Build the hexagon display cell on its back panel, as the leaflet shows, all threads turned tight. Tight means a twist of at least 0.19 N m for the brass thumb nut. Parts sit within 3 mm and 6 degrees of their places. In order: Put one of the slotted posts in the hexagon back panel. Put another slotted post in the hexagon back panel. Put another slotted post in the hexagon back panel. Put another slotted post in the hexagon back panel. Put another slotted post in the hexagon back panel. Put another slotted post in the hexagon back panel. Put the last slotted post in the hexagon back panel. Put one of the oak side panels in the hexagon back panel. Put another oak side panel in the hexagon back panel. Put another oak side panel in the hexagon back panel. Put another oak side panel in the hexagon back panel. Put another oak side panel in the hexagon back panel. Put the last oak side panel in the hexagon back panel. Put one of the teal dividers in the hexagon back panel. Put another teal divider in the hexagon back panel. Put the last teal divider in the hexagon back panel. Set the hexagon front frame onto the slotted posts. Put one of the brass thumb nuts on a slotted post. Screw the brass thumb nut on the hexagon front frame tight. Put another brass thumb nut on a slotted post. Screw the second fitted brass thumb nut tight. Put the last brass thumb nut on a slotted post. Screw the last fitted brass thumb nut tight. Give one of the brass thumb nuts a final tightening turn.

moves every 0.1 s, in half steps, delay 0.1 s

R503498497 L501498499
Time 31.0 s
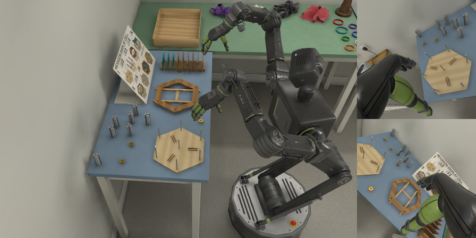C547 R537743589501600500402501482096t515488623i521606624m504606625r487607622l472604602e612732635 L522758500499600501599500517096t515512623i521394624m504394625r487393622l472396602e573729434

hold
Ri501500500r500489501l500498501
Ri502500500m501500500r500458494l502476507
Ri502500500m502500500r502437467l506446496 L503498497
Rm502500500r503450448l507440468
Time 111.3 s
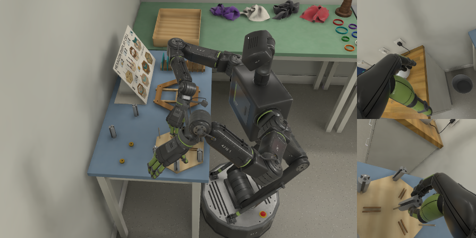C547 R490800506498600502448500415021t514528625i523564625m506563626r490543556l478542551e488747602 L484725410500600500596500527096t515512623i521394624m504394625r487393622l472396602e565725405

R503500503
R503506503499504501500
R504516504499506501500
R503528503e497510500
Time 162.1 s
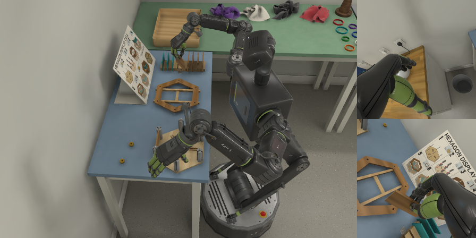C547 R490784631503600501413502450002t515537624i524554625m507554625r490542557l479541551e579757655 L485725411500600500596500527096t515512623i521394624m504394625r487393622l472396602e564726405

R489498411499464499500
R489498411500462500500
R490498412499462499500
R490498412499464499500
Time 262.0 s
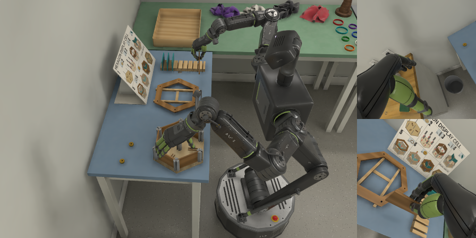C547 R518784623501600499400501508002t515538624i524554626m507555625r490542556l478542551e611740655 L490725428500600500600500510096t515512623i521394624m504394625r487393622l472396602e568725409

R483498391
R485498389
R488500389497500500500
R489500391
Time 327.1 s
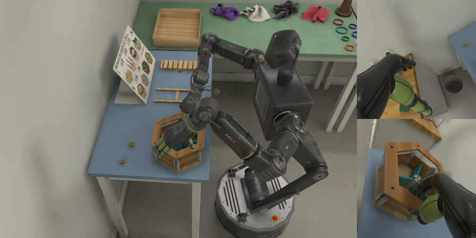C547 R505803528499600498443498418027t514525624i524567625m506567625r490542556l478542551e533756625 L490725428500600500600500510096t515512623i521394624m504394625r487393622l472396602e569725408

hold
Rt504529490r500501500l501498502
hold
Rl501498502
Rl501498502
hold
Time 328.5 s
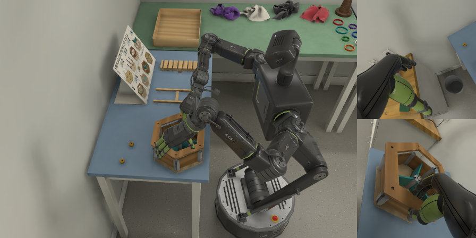C547 R506804528499600498443498418027t515525624i524567625m506567625r490543556l479538554e532757625 L490725428500600500600500510096t515512623i521394624m504394625r487393622l472396602e569725408

R503504500
R501506501
R501508501
R501508501
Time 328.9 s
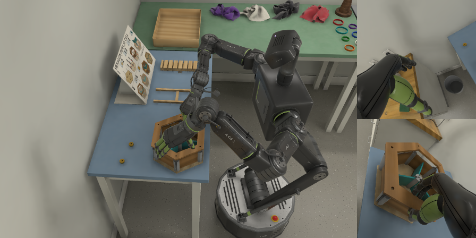C547 R506805528499600498443498418027t515525624i524567625m506567625r490543556l479538554e532757625 L490725428500600500600500510096t515512623i521394624m504394625r487393622l472396602e569725408

R501506501
R501508501
R501508501
R503508503
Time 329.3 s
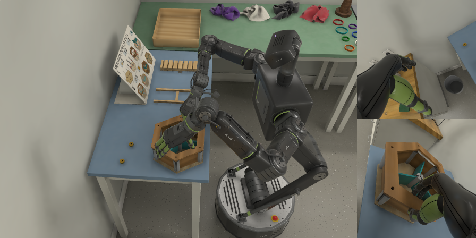C547 R506808528499600498443498418027t515525624i524567625m506567625r490543556l479538554e532759625 L490725428500600500600500510096t515512623i521394624m504394625r487393622l472396602e569725408

R501506501
R501506501
R503506500
R503506503
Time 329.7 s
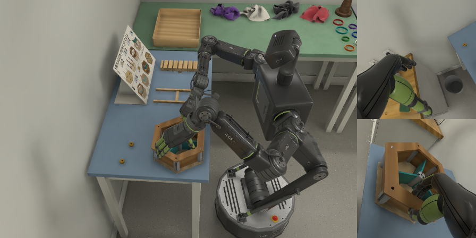C547 R506810528499600498443498418027t515525624i524567625m506567625r490543556l479538554e532760625 L490725428500600500600500510096t515512623i521394624m504394625r487393622l472396602e569725408

R501504501
R501502501
hold
hold
R501500501501500501500t502521494i499488497m500489496
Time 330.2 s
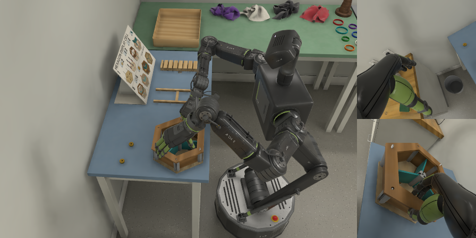C547 R506811528499600498443498418027t515525624i524567625m506567625r490543556l479538554e532761625 L490725428500600500600500510096t515512623i521394624m504394625r487393622l472396602e569725408

Rt501506499i500497499m500497499
Rt500499500i500501500m500501500
Rt500497500i500503500m500503500
Rt500495500i500505500m500505500r500500501
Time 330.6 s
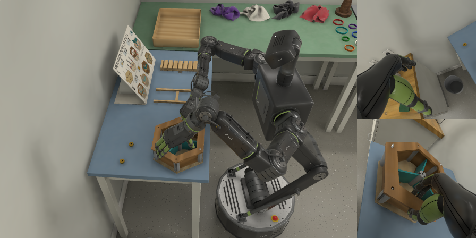C547 R505811528498600499443498418029t515524624i524568626m506568626r490543556l479538554e532760625 L490725428500600500600500510096t515512623i521394624m504394625r487393622l472396602e569725408

Rt500490500i500512500m500511500r500500503l500500503
Rt500492500i500509500m500509500r500498506
Ri500505500m500505500r500499503l500500503
Rt500499500r500497504l500501503
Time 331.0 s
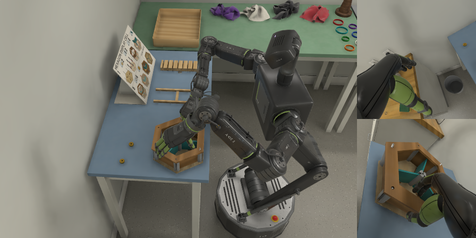C547 R505811528498600499443498418048t515515624i524579626m506578626r490542560l479538557e532761625 L490725428500600500600500510096t515512623i521394624m504394625r487393622l472396602e569725408

Ri500499500r500498504l500500501
Rl500501501
hold
R503494503r500501501
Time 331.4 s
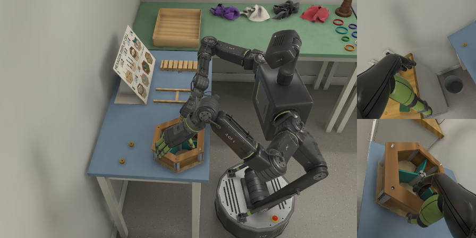C547 R505811528498600499443498418050t514514624i524579626m506579626r490540565l479539559e532761625 L490725428500600500600500510096t515512623i521394624m504394625r487393622l472396602e569725408

R504478501
R503462500r500500501
R501448501
R501444501
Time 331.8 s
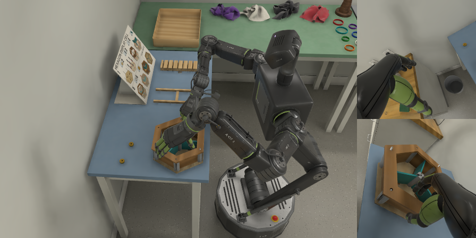C547 R506806528498600498443498418050t514514624i524579626m506579626r490540566l479539559e532757625 L490725428500600500600500510096t515512623i521394624m504394625r487393622l472396602e569725408

R501450501e500470500
R501462501
R501478501
hold
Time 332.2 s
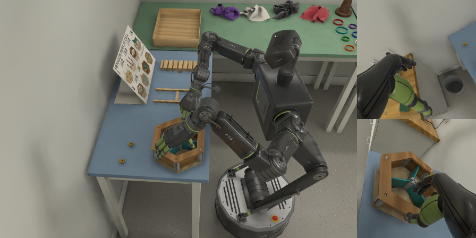C547 R506797528498600499443498418050t514514624i524579626m506579626r490540566l479539559e532753625 L490725428500600500600500510096t515512623i521394624m504394625r487393622l472396602e569725408

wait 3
Ri500501500
Rt501497501i499505501m500494497
Rt500489501i496514501m499481487
Rt500480500i495518500m499469469
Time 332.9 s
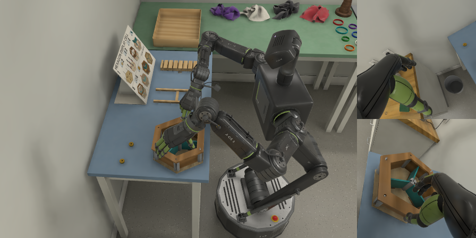C547 R505796528498600499443498418051t515513625i524580626m506578625r490540566l479539559e532753625 L490725428500600500600500510096t515512623i521394624m504394625r487393622l472396602e569725408

Rt500478498i494520497m500473456
Ri495513497m501485465
hold
Rm501499494
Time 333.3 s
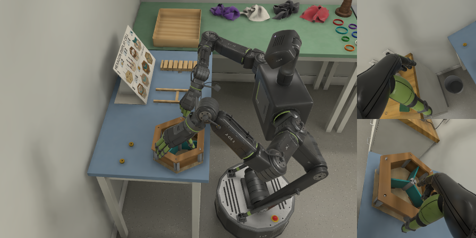C547 R505796528498600499443498418069t515490624i517603624m505544580r490540566l479539559e532753625 L490725428500600500600500510096t515512623i521394624m504394625r487393622l472396602e569725408

Rm500500498
hold
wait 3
R507484510500498500500t500507501i499486501
R515472521500494500500t500511501i499483501
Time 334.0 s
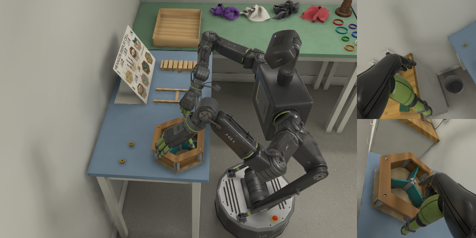C547 R506796528498600499443498418070t515489623i515605624m506543574r490540566l479539559e533752626 L490725428500600500600500510096t515512623i521394624m504394625r487393622l472396602e569725408

R526474541501488499500t500514501i500485501
R534482559501482499500t500512500i500487500
R543494573501478499500t500512500i500494500
R547510580503478497500t500512500i500495500
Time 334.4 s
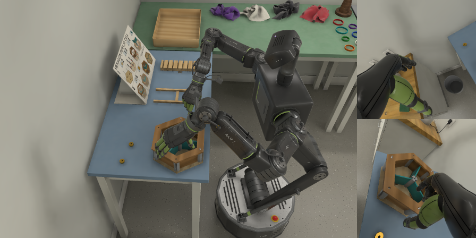C547 R511791538499600499452499412043t515505624i515583625m506543574r490540566l479539559e542752636 L490725427500600500600500510096t515512623i521394624m504394625r487393622l472396602e569725408

R541538571503480497500t500503500i500496500
R533564554500484497500t500511499i501486499m500500498r500501498l500500499
R519580531500490497500t500501500i500497500m501500500r499500500l500500501
R508588514501494499500t501514498i501488498m500500498r500500498l500500499e514524509
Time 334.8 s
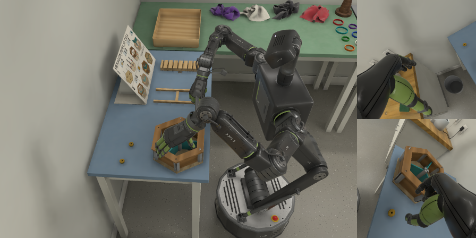C547 R519799551500600500463500407032t515513624i515576625m506543574r490540566l479539559e553756645 L490725428500600500600500510096t515512623i521394624m504394625r487393622l472396602e569725408

R504584504t500498500i500506500m500500501r500500501l500500501
R503574500
R503562500i499508501
R503550500
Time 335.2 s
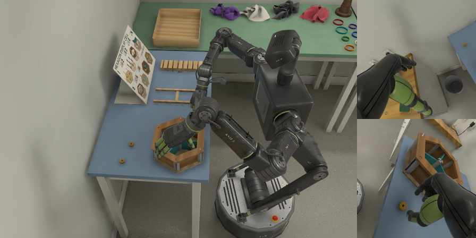C547 R520818553501600500466501406027t515517624i515576625m506543574r490540566l478539560e555762646 L490725428500600500600500510096t515512623i521394624m504394625r487393622l472396602e568725408

R501534501
R503524500
R503512500
hold
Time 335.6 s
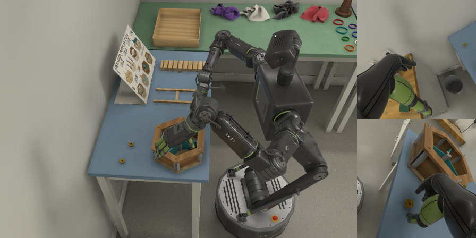C547 R520827553501600500466501406031t515515624i515579625m506543574r490540566l478539560e554766645 L490725428500600500600500510096t515512623i521394624m504394625r487393622l472396602e568725408

hold
R500510500t500506500i500495500
R500520500
R501522501i500495500
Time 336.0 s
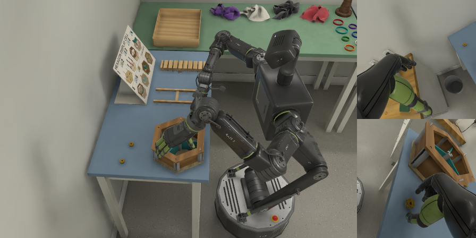C547 R520829553501600500466501406027t515517624i515576625m506543574r490540566l478539560e554767645 L490725428500600500600500510096t515512623i521394624m504394625r487393622l472396602e568725408

R501516501t500504500i500495500
Rt500503500i500495500
R503500500t500503500i500495500
Rt500504500i500495500
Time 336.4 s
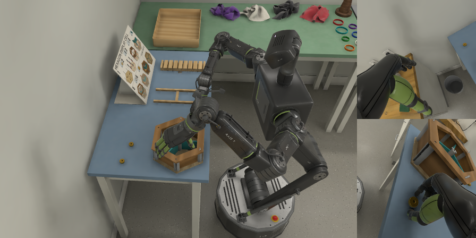C547 R520832553501600500466501406020t515522624i515570625m506543574r490540566l478539560e554768645 L490725428500600500600500510096t515512623i521394624m504394625r487393622l472396602e568725408

Rt500504500i500495500
Rt500504500i500495500
Rt500504500i500495500
Rt500504500i501495500
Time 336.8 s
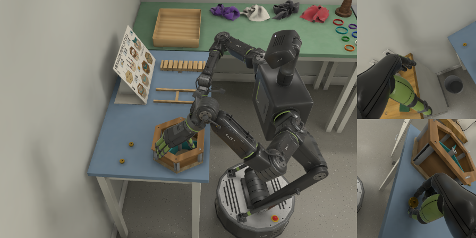C547 R520832553501600500466501406013t515526624i515565626m506543574r490540566l478539560e554768645 L490725428500600500600500510096t515512623i521394624m504394625r487393622l472396602e568725408

R503496500t500502499i500496499
R503478500t500508498i501491497m500500498r500500498l501500498
R501456501t501514496i502486495m500500497r500500497
R500434500t501516496i502485495m500500497l501500497
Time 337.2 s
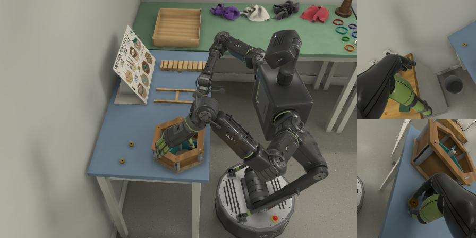C547 R520829553501600500466501406011t515527624i515563625m506543573r490540565l479539559e554766645 L490725428500600500600500510096t515512623i521394624m504394625r487393622l472396602e568725408

R500416500500502500500t502517496m500500497r500500497e500466503
R497402497m500500497r500500497l501500497e496458501
R490396493500504500500m500500497r500500497
R478398486500506500500m500500497r500500497l500500498
